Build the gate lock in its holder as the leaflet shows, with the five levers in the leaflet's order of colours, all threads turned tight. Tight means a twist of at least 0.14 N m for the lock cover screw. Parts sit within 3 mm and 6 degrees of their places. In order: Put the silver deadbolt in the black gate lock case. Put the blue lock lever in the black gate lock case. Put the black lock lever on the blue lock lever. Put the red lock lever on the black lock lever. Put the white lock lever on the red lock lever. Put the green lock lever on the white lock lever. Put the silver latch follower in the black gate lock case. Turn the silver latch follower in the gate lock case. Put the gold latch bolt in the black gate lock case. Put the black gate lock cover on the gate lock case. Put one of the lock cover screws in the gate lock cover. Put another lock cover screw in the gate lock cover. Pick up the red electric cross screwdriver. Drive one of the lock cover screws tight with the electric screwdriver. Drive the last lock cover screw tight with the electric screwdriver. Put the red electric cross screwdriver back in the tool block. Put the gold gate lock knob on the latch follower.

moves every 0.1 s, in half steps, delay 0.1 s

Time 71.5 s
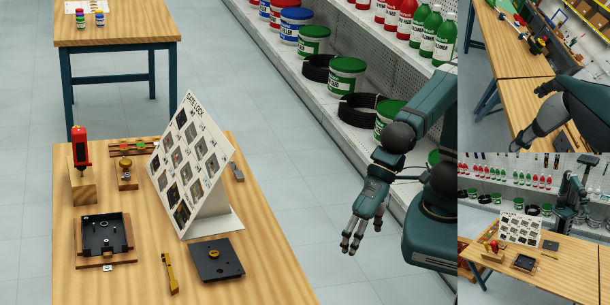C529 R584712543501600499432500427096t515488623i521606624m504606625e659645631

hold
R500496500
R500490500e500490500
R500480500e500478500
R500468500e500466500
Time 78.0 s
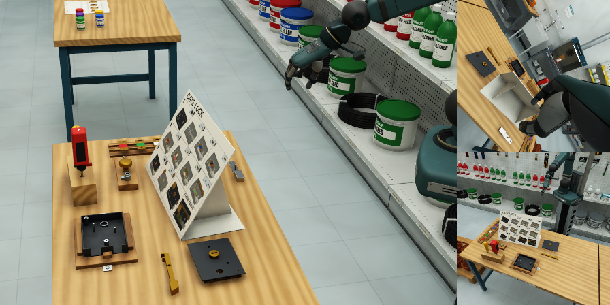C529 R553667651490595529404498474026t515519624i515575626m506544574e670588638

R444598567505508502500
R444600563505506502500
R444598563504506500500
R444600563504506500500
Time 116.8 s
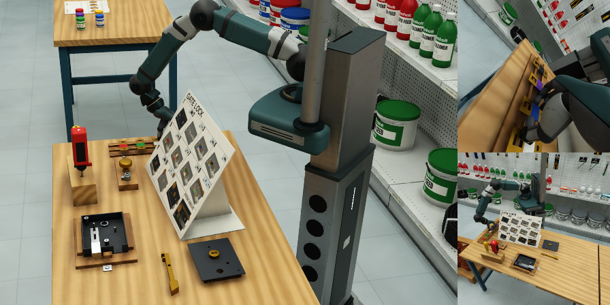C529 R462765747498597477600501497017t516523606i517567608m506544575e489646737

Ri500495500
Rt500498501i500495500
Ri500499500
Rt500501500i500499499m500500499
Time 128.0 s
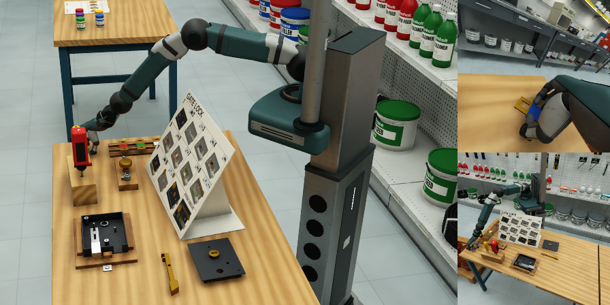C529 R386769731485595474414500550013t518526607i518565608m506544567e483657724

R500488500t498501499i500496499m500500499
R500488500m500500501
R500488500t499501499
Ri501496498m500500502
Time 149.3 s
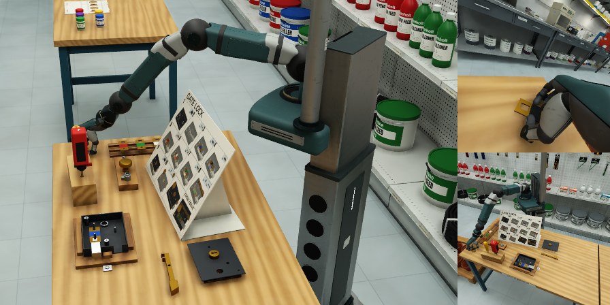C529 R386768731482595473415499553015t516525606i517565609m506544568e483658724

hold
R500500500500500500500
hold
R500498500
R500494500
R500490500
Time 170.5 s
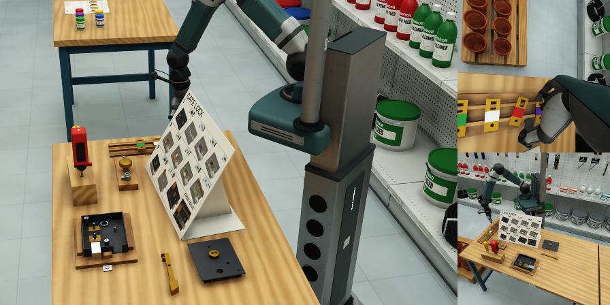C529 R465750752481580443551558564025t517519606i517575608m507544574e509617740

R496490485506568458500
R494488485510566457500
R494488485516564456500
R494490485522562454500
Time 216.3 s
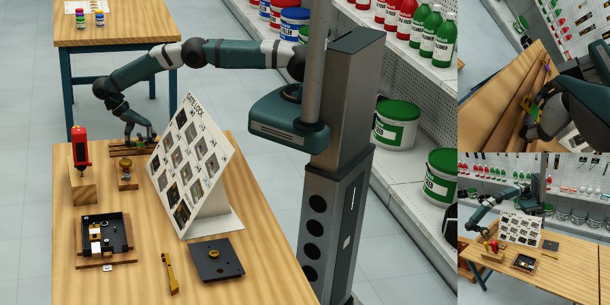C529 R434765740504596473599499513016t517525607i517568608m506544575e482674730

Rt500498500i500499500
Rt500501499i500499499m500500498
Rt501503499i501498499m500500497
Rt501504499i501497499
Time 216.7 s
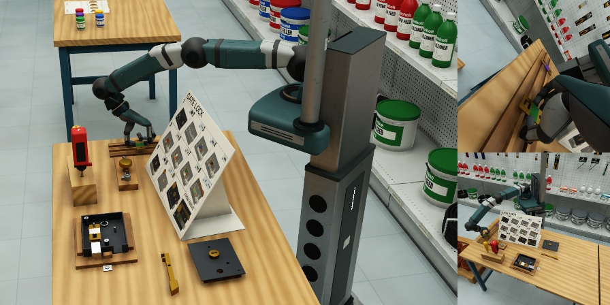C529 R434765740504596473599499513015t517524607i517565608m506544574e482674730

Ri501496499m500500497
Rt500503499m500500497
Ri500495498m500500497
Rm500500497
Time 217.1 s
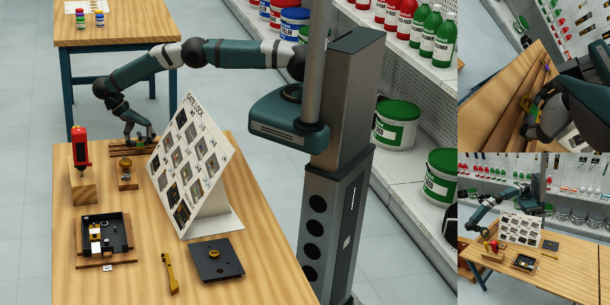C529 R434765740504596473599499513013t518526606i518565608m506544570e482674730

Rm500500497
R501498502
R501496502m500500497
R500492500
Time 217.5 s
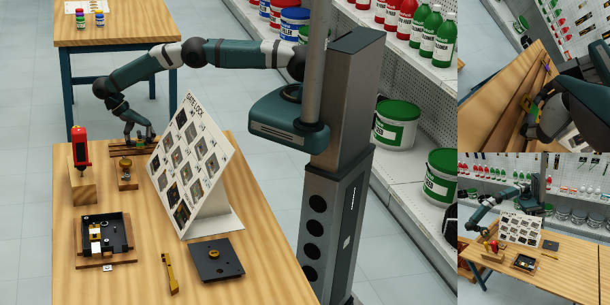C529 R434765740504596473599499513013t518527607i517565608m506544567e482674730

R500488500
R500488500
R500490500
R500492500
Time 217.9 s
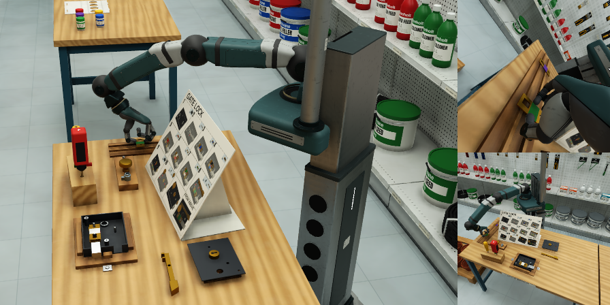C529 R434763740504596473599499513013t518527607i517565608m506544565e482672730

R500496500
hold
hold
R498484501499498503500
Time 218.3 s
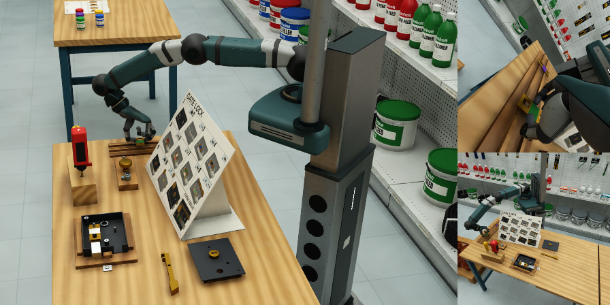C529 R434762740504596473599499513013t518527607i517565608m506544565e482671730

R496472500494492507500
R482476499481472521500
R468490496471450534500
R462498497468438542500
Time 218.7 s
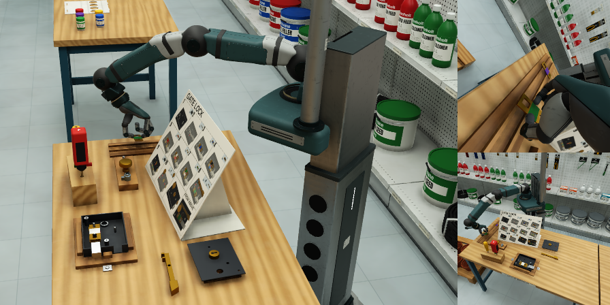C529 R431758740499593464596512526013t518527607i517565608m506544565e483665730

R460502498471430543500
R457502497473426544500
R456502495479424542500t498502499m500501500
R456502495485422541500
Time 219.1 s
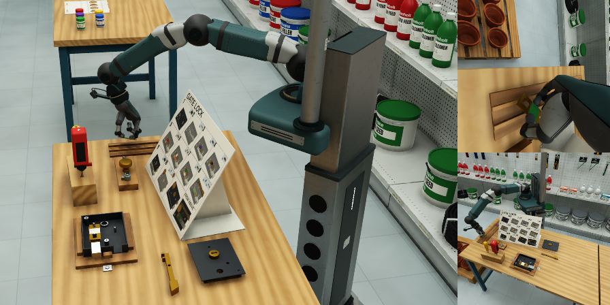C529 R422758738496582443562547563013t518527607i517565608m506544565e484656730

R458502494489422541500
R456502495495420539500
R456502493499418538500
R457504492505416537500
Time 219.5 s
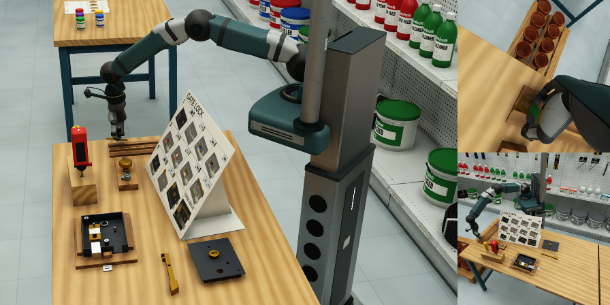C529 R413758737508578438503562579013t516527607i517565608m506545565e485652730

R457504490509416535500
R455502491515416535500
R454502489520416533500
R456502488525416533500
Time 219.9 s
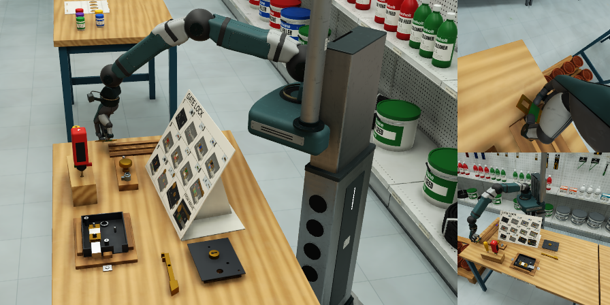C529 R405759736522587455442548565013t516527607i517565608m506545565e485651728

R458502488529416533500
R457502486535418531500
R456502484539420531500
R456502484544422531500
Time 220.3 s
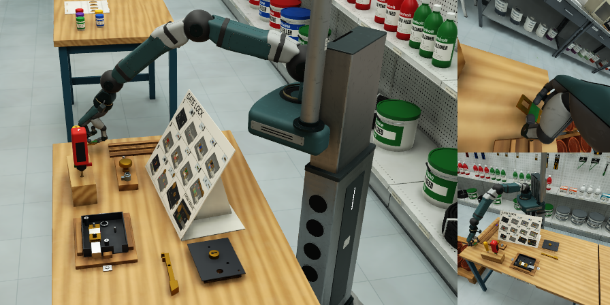C529 R394760734516599495403516518013t516527607i517565608m506545565e484651724

R459502485545428529500
R469510489537446521500
R482518493526466515500
R491520495515482509500
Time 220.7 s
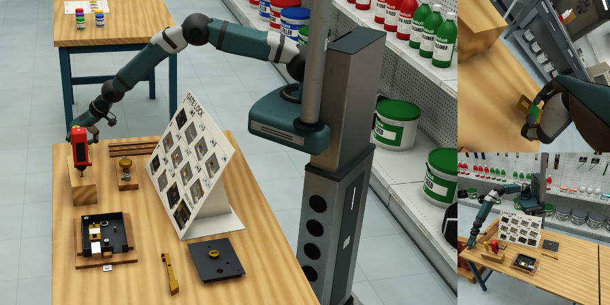C529 R387762733497597523402501482013t516527607i517565608m506545565e483653722

R497516497
R499510498500500500500
hold
hold
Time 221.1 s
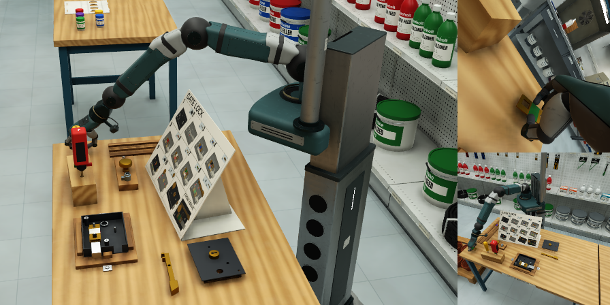C529 R386765733493596527403500477013t516527607i517565608m506545565e483656721

hold
R500508500
R501516502
R501518502
R500514500
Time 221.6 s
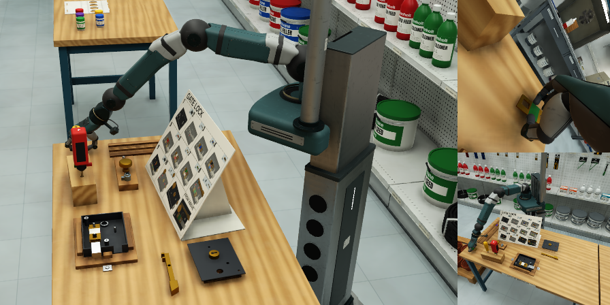C529 R386767733494596527403500477013t516527607i517565608m506545565e482657721

hold
R500502500
hold
hold
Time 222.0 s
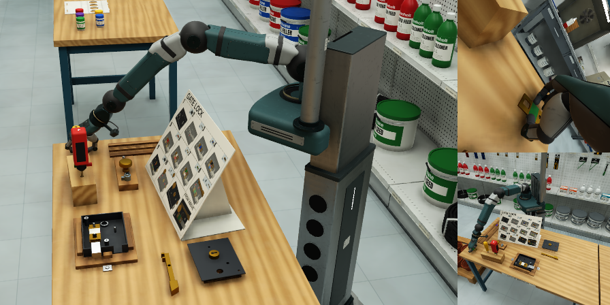C529 R386768733494596527403500477013t516527607i517565608m506545565e482659721

R500500500491512499500
R501500502480526498500
R501500502468542496500
R501500502461552499500
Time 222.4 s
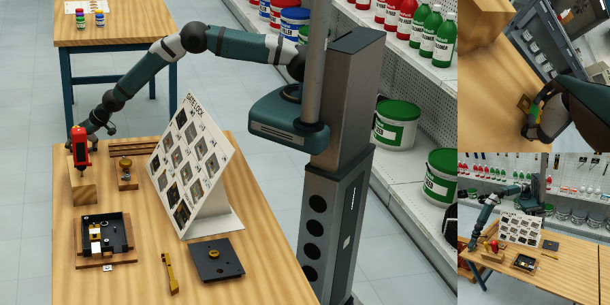C529 R386768732497598517401499490013t516527607i517565608m506545565e482659722

R501500502458558503500
R502500504457558507500
R502500504458558514500
R501502502460554517500
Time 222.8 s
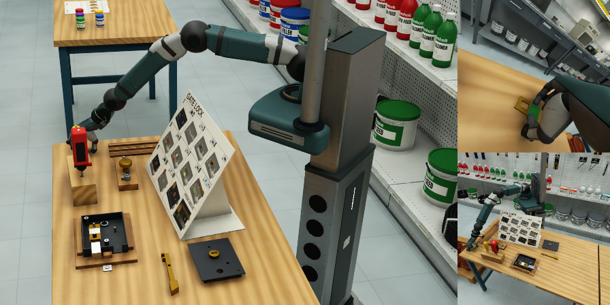C529 R386768732495599487405499532013t516527607i517565608m506545565e482659723

R501502502466544517500
R503502501475532513500
R503502501486518508500
R500500500
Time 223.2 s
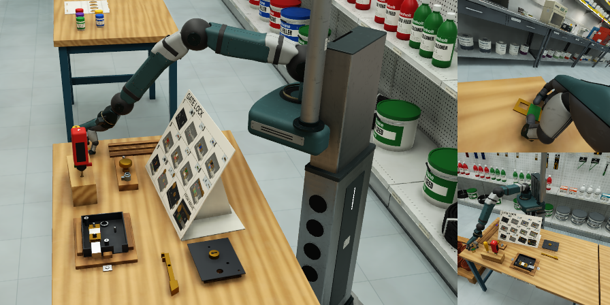C529 R386768731478593469418500558013t516527607i517565608m506545565e483657724

hold
hold
R500498500
R500494500
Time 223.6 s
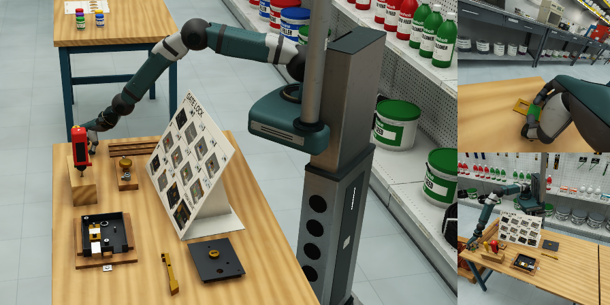C529 R385768731477592469419500559013t516527607i517565608m506545565e483657724

R500490500
R500488500
R500488500
R500490500
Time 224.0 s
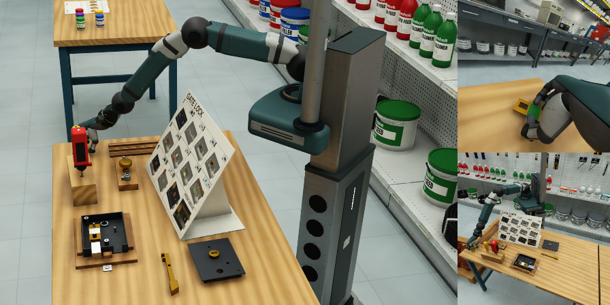C529 R385766731477592469419500559013t516527607i517565608m506545565e483656724

hold
hold
hold
R502482499
R500460496500500500500
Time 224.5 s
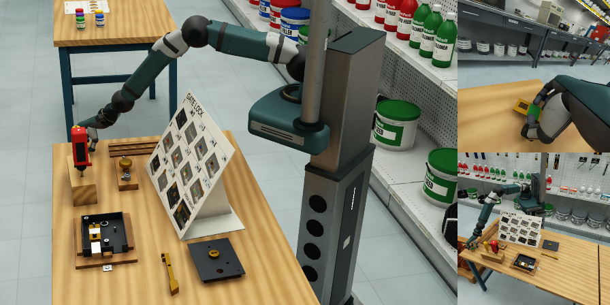C529 R385766731477592469419500559013t516527607i517565608m506545565e483655724

R498428479500496500500
R497406462500494500500
R496388450500492500500
R496384445499490498500
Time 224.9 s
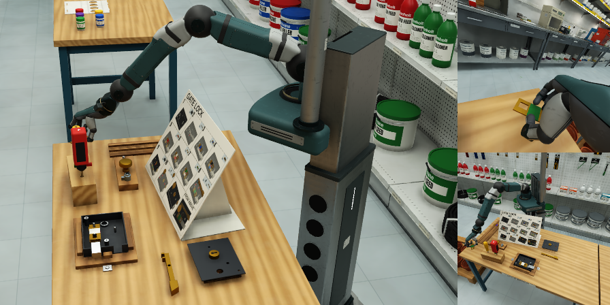C529 R385752727478592468418499557013t516527607i517565608m506545565e486644722

R498382444501490497500
R498384444500490500500
R499384442500490500500
R501384441499490498500t501502498
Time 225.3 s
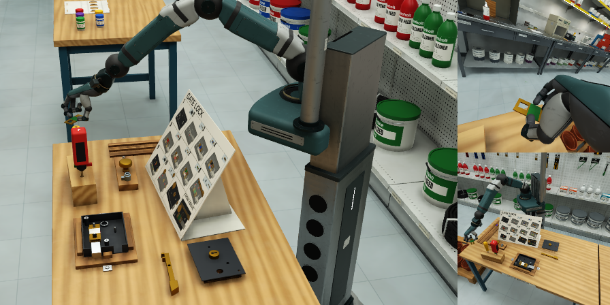C529 R384727715480592467414499551013t516527607i517565608m506545565e493629716

R502388434500490500500
R502396423500488500500
R506414406500484500500
R509432389500482500500
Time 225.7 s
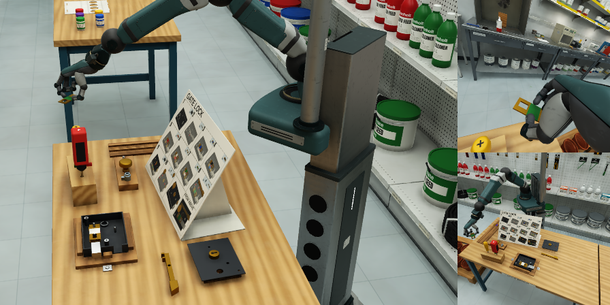C529 R385704702483592466410499544013t517527607i517565608m506545565e501618711

R515452378500480500500
R519468372500478500500
R527486369500478500500
R531496369500478500500
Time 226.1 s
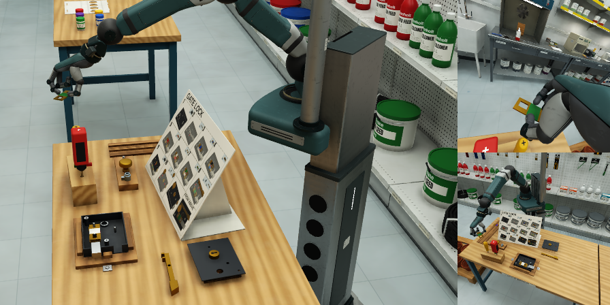C529 R388692677488593464405499531013t517527607i517565608m506545565e505614703

R536506371500478500500
R540516374500480500500
R545530381500480500500
R547546386500480500500
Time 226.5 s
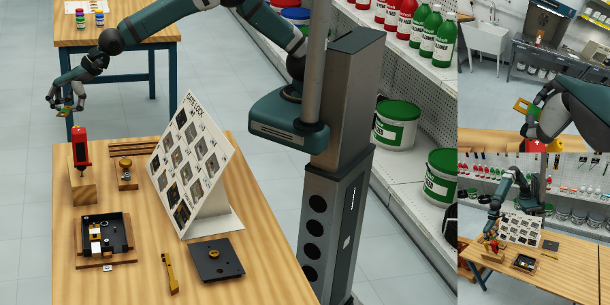C529 R395694651493593463401499515013t517527607i517565608m506545565e507615693

R546566398500482500500
R544582409500484500500
R539596424500486500500
R535606435500488500500
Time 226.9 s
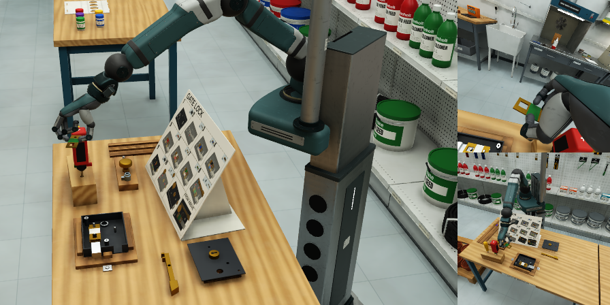C529 R405707629498593463400499502013t517527607i517565608m506545565e506619684

R533610440500490500500
R534610442500490500500
R536610446500490500500
R535604450500490500500
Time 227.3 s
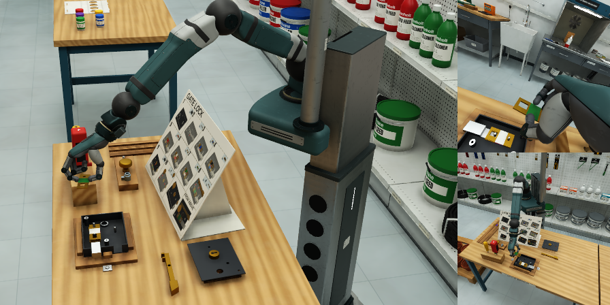C529 R412730616502593464400499493013t517527607i517565608m506545565e502630675

R526586463498492501500
R518564475
R509540490
R503522497
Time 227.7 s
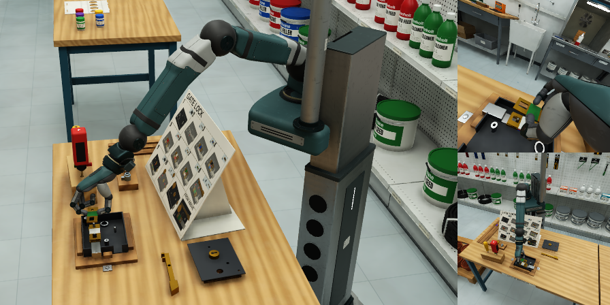C529 R418749608504593464401499488013t517527607i517565608m506545565e499642669

hold
hold
hold
R501500502
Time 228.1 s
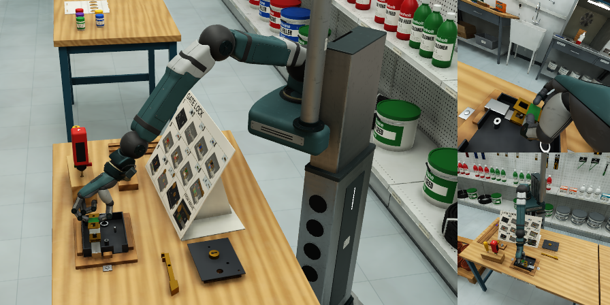C529 R418752607503593463401499488013t517527607i517565608m506545565e498644668

hold
R501500502
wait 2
R501508502499496509500t498502498
R501518502499492518500
R503524501498492516500
